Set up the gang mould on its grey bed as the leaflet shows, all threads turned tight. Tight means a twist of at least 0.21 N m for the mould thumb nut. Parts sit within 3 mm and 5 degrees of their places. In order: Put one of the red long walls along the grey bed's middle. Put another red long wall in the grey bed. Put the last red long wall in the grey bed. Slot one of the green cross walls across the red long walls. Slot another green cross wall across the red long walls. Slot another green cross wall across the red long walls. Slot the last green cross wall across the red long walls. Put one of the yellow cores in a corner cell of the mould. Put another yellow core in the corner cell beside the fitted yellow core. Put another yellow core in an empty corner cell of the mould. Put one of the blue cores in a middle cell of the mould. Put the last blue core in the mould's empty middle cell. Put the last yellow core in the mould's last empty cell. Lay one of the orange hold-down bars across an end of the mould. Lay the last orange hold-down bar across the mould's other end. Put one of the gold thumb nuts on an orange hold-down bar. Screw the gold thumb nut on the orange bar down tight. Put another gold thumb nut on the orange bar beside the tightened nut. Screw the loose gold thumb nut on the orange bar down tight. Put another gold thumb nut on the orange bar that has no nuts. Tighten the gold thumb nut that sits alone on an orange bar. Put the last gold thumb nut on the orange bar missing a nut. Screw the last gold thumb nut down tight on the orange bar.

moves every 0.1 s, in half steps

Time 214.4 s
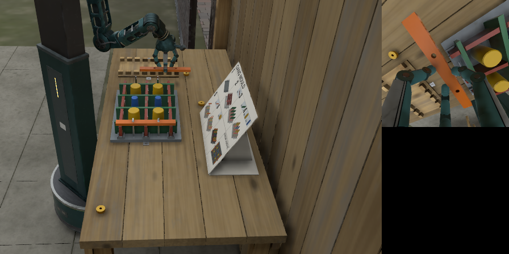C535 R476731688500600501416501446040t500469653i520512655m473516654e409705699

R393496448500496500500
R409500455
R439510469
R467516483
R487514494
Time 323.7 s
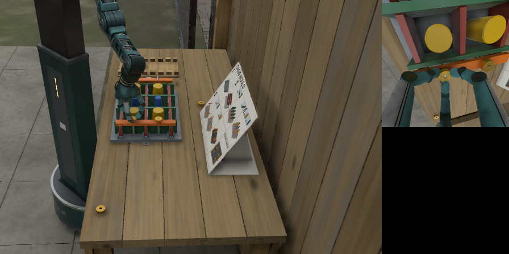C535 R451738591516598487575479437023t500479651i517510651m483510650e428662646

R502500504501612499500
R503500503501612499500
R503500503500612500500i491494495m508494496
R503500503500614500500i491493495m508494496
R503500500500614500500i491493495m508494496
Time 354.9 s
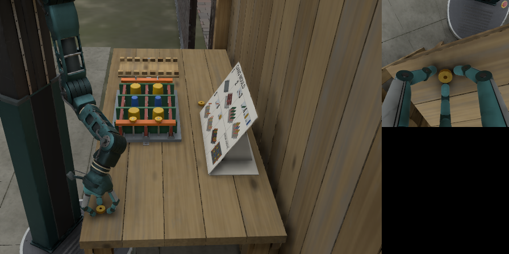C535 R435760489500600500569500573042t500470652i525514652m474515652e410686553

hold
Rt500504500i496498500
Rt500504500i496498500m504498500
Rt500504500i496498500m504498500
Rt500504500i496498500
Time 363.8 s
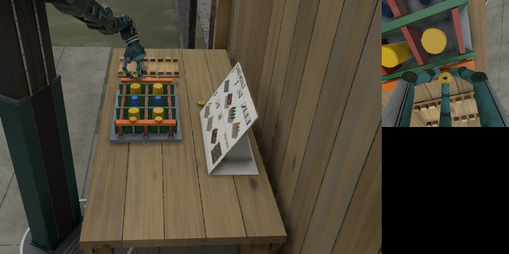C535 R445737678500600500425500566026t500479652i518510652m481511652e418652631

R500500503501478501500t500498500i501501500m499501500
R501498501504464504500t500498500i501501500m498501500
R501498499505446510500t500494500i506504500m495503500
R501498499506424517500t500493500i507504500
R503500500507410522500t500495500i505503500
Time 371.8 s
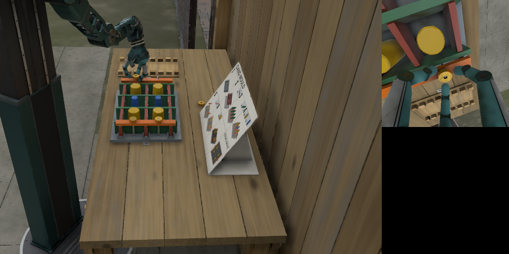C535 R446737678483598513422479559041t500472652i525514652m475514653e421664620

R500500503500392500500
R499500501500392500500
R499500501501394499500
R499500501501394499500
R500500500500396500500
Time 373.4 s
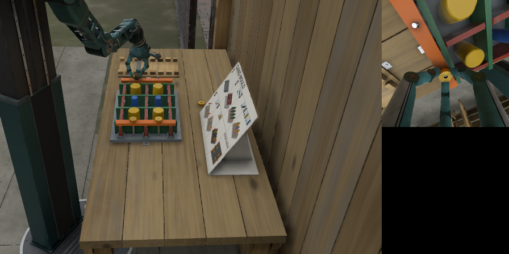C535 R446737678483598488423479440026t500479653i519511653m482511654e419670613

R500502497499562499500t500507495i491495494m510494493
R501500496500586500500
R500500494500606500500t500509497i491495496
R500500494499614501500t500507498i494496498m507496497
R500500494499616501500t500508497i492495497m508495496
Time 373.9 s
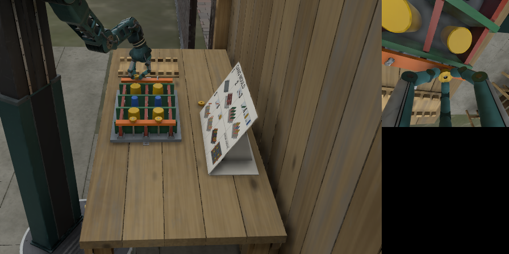C535 R446738678479598504404479517025t500479652i518510651m483510651e420667617

R497500494499616501500t500509497i491494496m510494496
R496500496500616500500t500510496i489493495m511493495
R496500496499616501500i490493495m511493495
R494500497499616501500m511493494
R494500497499616501500i490493495m511493494
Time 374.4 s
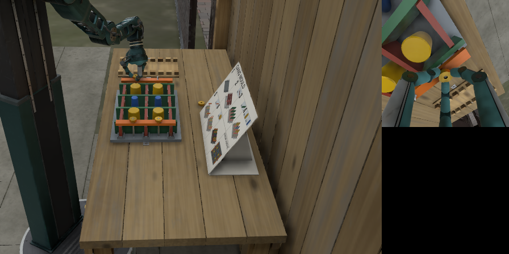C535 R446738678494598520471479593024t500479652i518510651m483510652e422661622

R496500499499616501500
R494500500499616501500
R496500502500616500500
R496498502501614501500
R497498503501614501500
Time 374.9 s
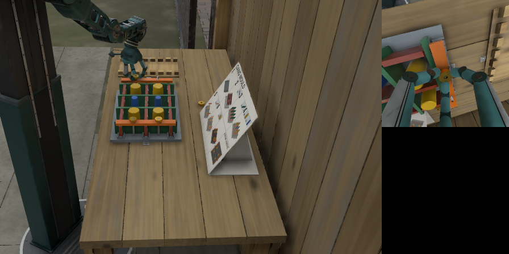C535 R445738678515598515569479570024t500480652i518510651m483510652e425660622

R497500503500616500500
R499500504500616500500
R499498504503616500500
R500498503503616500500
R502500504500616500500
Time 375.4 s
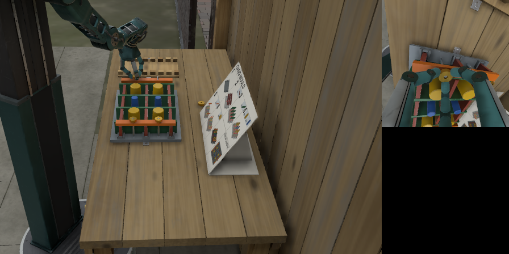C535 R445738678520598494594479472024t500480652i518510651m483510651e424666617

R503500503500616500500
R503498503501616499500
R503498503501612499500i489493494m510493495
R503498500500594500500
R503498500500570500500
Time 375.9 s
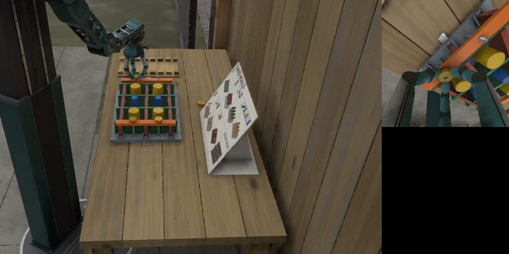C535 R445738678505598480525479405024t500479652i518510651m483510651e422670612

R501498501500538500500t500508496i492494495m508494496
R500498500t500506497i494495497m506495497
R500498500501502499500i494495497m506495497
Ri493495497m506495497
Ri493494497m506495497
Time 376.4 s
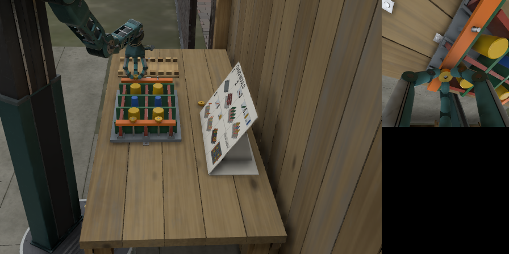C535 R445738678502598480508480402025t500479652i518510651m483510652e421670612

R500498500500498500500t500505498i495496497m505496498
R500500500500492500500t500502499i498499499m502499499
R500500500500484500500t500499500i501500500m499500500
R499500499500464500500t500498500i501501500m499501500
R499500499500444500500t500498500i502501500m499501500
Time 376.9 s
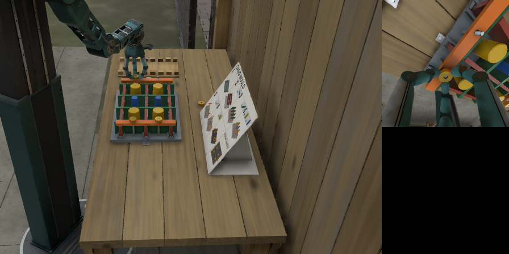C535 R445738678505598480522480405028t500478652i519511652m481511652e421670612

R499500499499420501500t500497500i502501500m498501500
R497498497499402501500t500496500i504502500m495503500
R498498496500394500500t500496500i504502500
R500500497500392500500t500496500
R499500499500392500500m498501500
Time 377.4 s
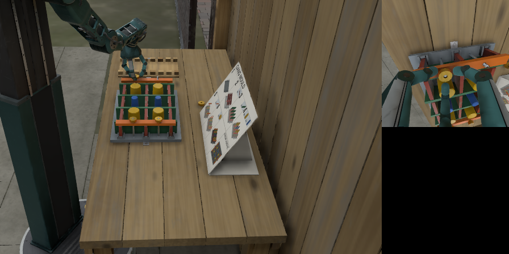C535 R445738678519598491588479457038t500473652i524514652m476514652e424666616

R500500497500392500500t500499501i501501501
R500500497500392500500
R500498497500392500500
R500500497500392500500
R501500499500392500500t500499500
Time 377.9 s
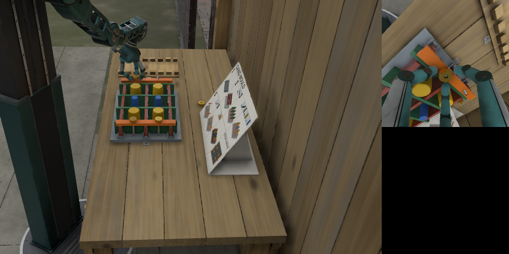C535 R445738677518598512583479552040t500472653i525514653m476514652e425662621

R501500499500392500500
R501500499500392500500
R503498500500392500500
R501498501500392500500
R501500501499392499500
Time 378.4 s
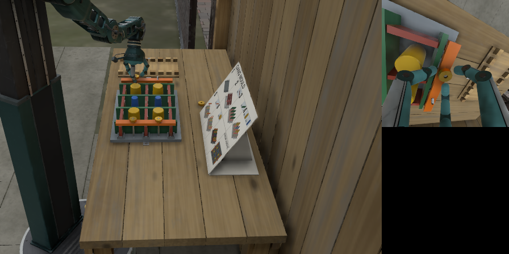C535 R445737678499598522500478598041t500471653i525514653m476514652e424660623

R500500500499392499500
R501500501500392500500
R501500501501392499500
R500500500501392499500
R500500500500394500500
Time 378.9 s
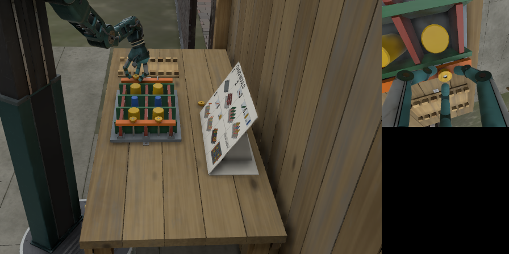C535 R446738678482598511417479551041t500471653i525514653m476514652e420665619

R500500503500394500500
R500500503500392500500
R500500503501392499500
R499500501501396499500
R500500500500414500500
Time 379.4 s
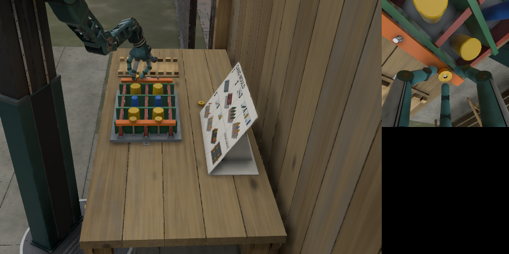C535 R445737678481598491412479458041t500471653i525514653m476514652e419669614

R500500500500436500500
R500500500500464500500
hold
hold
R499500499501500501500
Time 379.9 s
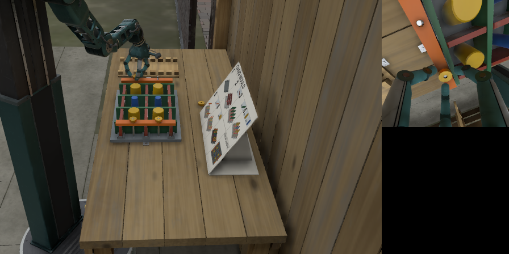C535 R446738678485598485429479433041t500471653i525514653m476514652e419670613

hold
hold
R501500499500502500500t500503500i497498500m502499500
R500500500500506500500t500509500i492495500m507496500
R500500500500514500500t500512500i489494500m510494500
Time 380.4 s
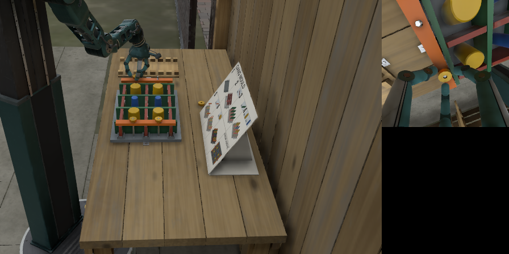C535 R445738678484598486428479434036t500474653i523513653m477513652e419670612

R500500500500524500500t500504500i498499499m502499500
R500500497500542500500t500503498i495497497m504498498
R498502496499562499500t500507496i490494494m507496495
R500500497497586500500t500510495i487492494m512493494
R500500497499606501500i489493495
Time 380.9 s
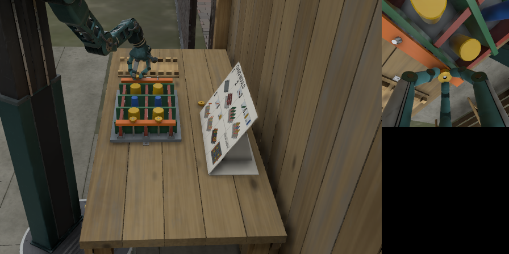C535 R445738678479598495405479476025t500479652i517510651m482510651e419669615

R500500497500614500500m510494495
R499500499500616500500
R499500499500616500500
R499500499500616500500
R499500499499616501500
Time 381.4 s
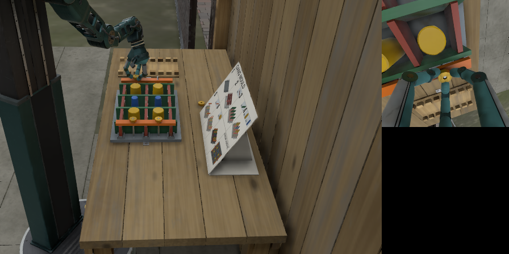C535 R445738678486598516434478572024t500479652i517510652m482510651e421664620

R499500499499616501500
R497500500499616501500
R497500500500616500500
R497498500500616500500
R499498499499616501500
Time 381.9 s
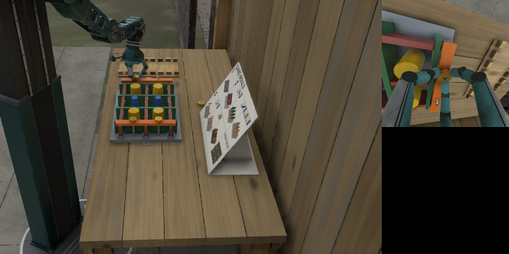C535 R445738678507598520533478592024t500479652i517510652m482510651e424660623

R500500500499616501500
R499500501500616500500
R500500500500616500500
R500498500501616501500
R500500500501616501500
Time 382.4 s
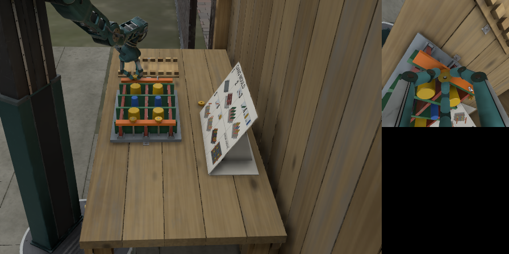C535 R445738678520598503597479514024t500479652i517510652m482510651e425663620

R500500500500616500500
R500500500500616500500
R500500500501616499500
R501498499501618499500
R501498499501614499500
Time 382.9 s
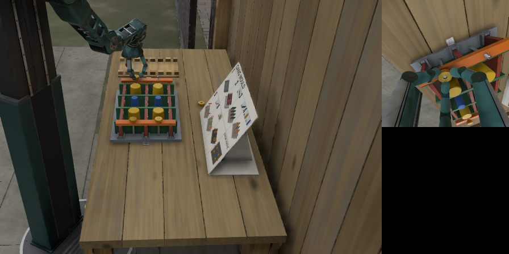C535 R445738678511598483557479421024t500479652i517510652m482510651e423668614

R500500500501594499500
R500500500501570499500
R499498499501540499500
R497498500
hold
